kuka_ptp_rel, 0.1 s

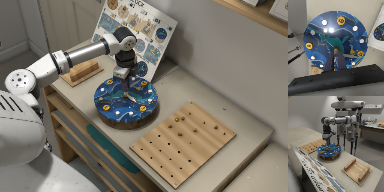R joints -62 106 86 88 74 94 52, 768 157 107, 0 0 -100, 98 19 0, 12. Torso joints 584. Base. Camera 23 -420 1020, 58 39 -72, 57 -82 2

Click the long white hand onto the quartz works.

PTP_REL {A1 0.03, A2 -0.21, A3 0.20, A4 0.05, A5 0.11, A6 -0.15, A7 -0.15}
GRIP(0.2)
